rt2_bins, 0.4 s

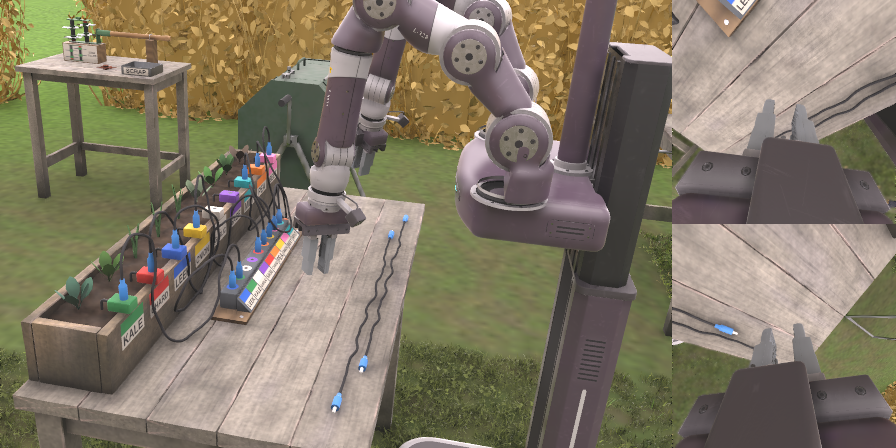R 394 -306 169, 17 -24 -96, 69 -67 29, 23. L 393 198 131, 9 6 -99, -77 -63 -11, 23. Base. Camera 151 1338 716, 16 -91 -39, -98 -20 5

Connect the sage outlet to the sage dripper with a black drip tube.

0 98 141 104 102 165 160 192 108 173 122 163 155 96 192 128 128 128
